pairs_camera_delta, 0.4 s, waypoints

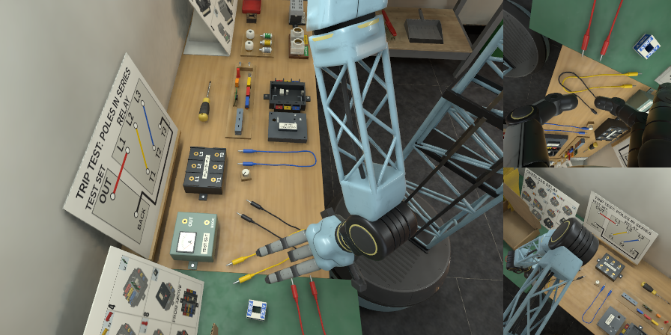R 142 195 766, -23 36 90, -92 23 -33, 26, tips 0 -27 158, 30 122 159, 0 22 160, -30 122 159. Camera 872, 1 -53 -85

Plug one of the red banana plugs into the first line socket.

position x=+27 y=+94 z=+4 rotation rx=+10.4 ry=+3.9 rz=+14.6 grip=-4 thumb thumb_x=+0 thumb_y=+4 thumb_z=-1 index index_x=+0 index_y=+3 index_z=-3 middle middle_x=+0 middle_y=+0 middle_z=+0 ring ring_x=+0 ring_y=+3 ring_z=-3
